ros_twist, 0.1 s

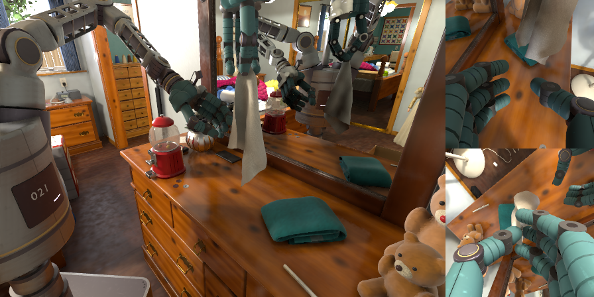R 756 172 490, 3 -14 -99, -17 98 -14, 0, tips 0 -11 231, 37 5 233, 0 16 237, -37 2 232. L 667 290 253, 71 -40 -57, -49 -87 0, 38, tips 0 35 232, 37 -32 234, 0 -32 234, -37 -32 234. Camera 748 -547 562, -7 90 -42, 100 7 -1

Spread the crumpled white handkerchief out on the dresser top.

right_twist: {linear: {x: 0.000, y: 0.000, z: 0.000}, angular: {x: 0.00, y: 0.00, z: 0.00}}
right_gripper: {position: 0.000}
right_thumb: {thumb_x: 0.000, thumb_y: 0.000, thumb_z: 0.000}
right_index: {index_x: 0.000, index_y: 0.000, index_z: 0.000}
right_middle: {middle_x: 0.000, middle_y: 0.000, middle_z: 0.000}
right_ring: {ring_x: 0.000, ring_y: 0.000, ring_z: 0.000}
left_twist: {linear: {x: 0.000, y: 0.000, z: 0.000}, angular: {x: 0.00, y: 0.00, z: 0.00}}
left_gripper: {position: 0.039}
left_thumb: {thumb_x: 0.000, thumb_y: 0.000, thumb_z: 0.000}
left_index: {index_x: 0.000, index_y: 0.000, index_z: 0.000}
left_middle: {middle_x: 0.000, middle_y: 0.000, middle_z: 0.000}
left_ring: {ring_x: 0.000, ring_y: 0.000, ring_z: 0.000}
